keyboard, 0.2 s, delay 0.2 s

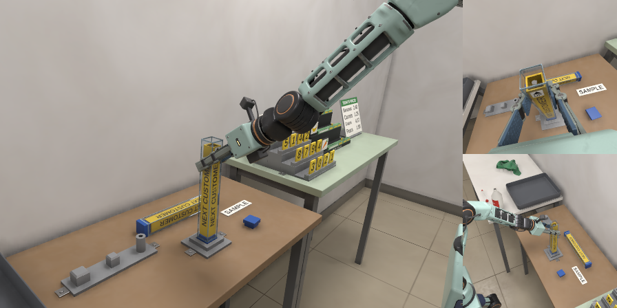R -33 297 790, -61 61 51, 64 0 77, 37. Base. Camera 535, 2 32 95, 100 -7 0

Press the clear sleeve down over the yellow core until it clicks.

> f1 x9
